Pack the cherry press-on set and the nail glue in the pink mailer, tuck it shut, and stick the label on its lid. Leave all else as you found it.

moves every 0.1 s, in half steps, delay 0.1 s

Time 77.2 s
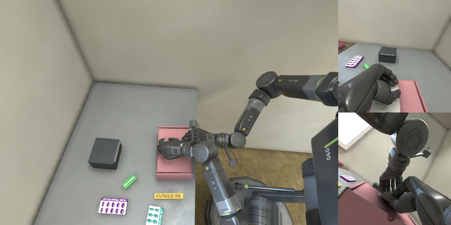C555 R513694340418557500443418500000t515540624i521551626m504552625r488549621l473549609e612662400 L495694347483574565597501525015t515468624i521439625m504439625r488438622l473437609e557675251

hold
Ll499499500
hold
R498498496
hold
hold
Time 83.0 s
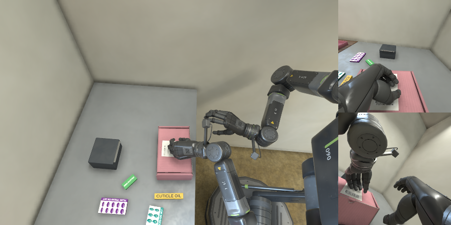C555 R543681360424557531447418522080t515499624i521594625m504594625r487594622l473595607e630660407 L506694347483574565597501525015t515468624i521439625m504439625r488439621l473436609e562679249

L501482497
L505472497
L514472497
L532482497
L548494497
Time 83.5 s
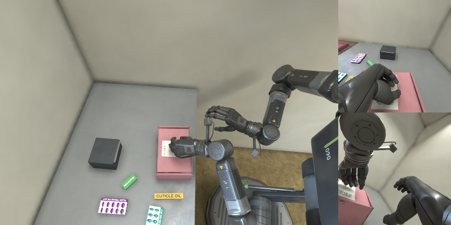C555 R545679362426557535448418524080t515499624i521594625m504594625r487594622l473595607e632659407 L508690347483574565597500525015t515468624i521439625m504439625r488438622l473436609e562678250

L548508497
L535518498
L515526499e509506491
L504528498
L498522496
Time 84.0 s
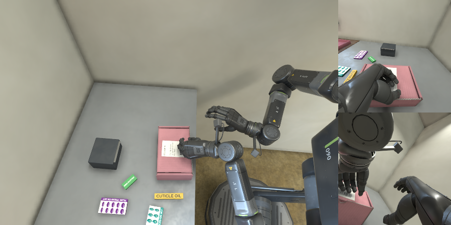C555 R545679362425557535448418524080t515499624i521594625m504594625r487594622l473595607e632659407 L516693347483574565597500525015t515468624i521439625m504439625r488438622l473436609e567681249

L499508498
L501494497
L501482497
L499480498
hold
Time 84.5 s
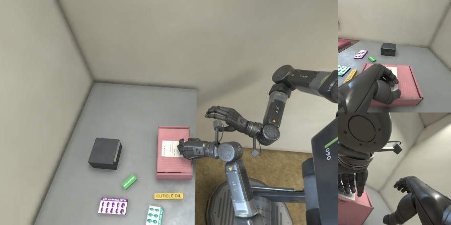C555 R545679362426557535448418524080t515499624i521594625m504594625r487594622l473595607e632659407 L516693347483574565597500525015t515468624i521439625m504439625r488438622l473436609e567681248

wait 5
L498498496
hold
hold
hold
L501474497t500503500i500497500m500497500r500497500l500497500
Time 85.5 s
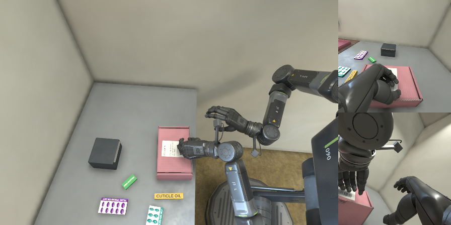C555 R545679362426557535448418524080t515499624i521594625m504594625r487594622l473595607e632659407 L516692347483574565597500525015t515468624i521439625m504439625r488438622l473436609e567681249

L503452492t500508500i500492500m500491500r500491500l500492500
L505438479t500513500i500487500m500487500r500491500l500488500e485492497
L506446465t500516500i500484500m500486500r500487500l500487500e484494483
L510452454t500517500i500483500m500485500r500484500l500485500
L511456451m500488500r500486500
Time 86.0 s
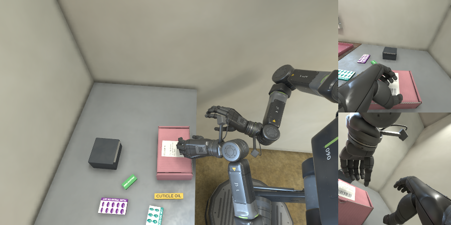C555 R545679362425557535448418524080t515499624i521594625m504594625r487594622l473595607e632659407 L517681342483574565597500525045t515483625i521423626m504423625r488425622l473421609e564680248

L512456451r500491500l500495500
L512456451
L512456451l500499500
L510456450
L512456449e486494473
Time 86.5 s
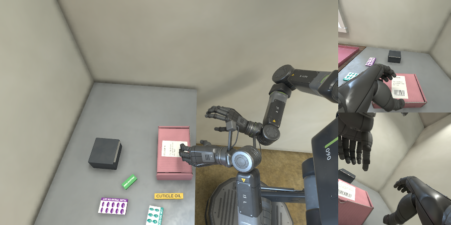C555 R545679362425557535448418524080t515499624i521594625m504594625r487594622l473595607e632659407 L520671331483574565597500525064t515493624i521414625m504414625r488413622l473413609e563680242

L511460451l500499500
L506472468
L502488486
hold
hold
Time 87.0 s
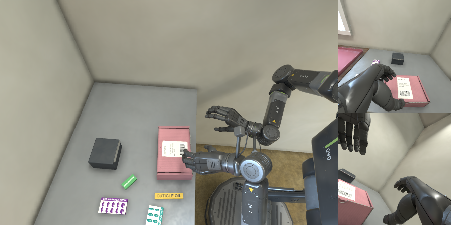C555 R545679362426557535448418524080t515499624i521594625m504594625r487594622l473595607e632659407 L522664323483574565597500525064t515493624i521414625m504414625r488413622l473411609e561679237

hold
hold
hold
hold
hold
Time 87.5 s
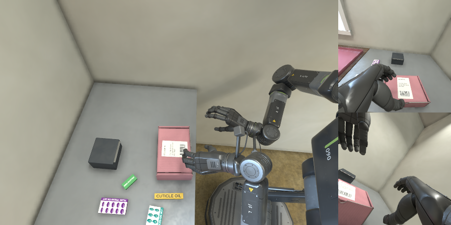C555 R545679362426557535448418524080t515499624i521594625m504594625r487594622l473595607e632659407 L522664323483574565597500525064t515493624i521414625m504414625r488413622l473411609e561679237

hold
hold
hold
hold
hold
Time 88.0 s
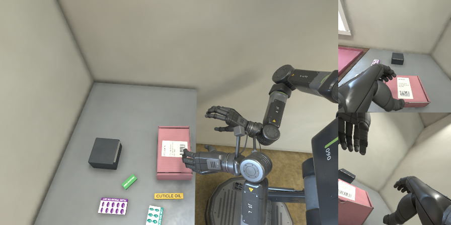C555 R545679362426557535448418524080t515499624i521594625m504594625r487594622l473595607e632659407 L522664323483574565597500525064t515493624i521414625m504414625r488413622l473411609e561679237

done
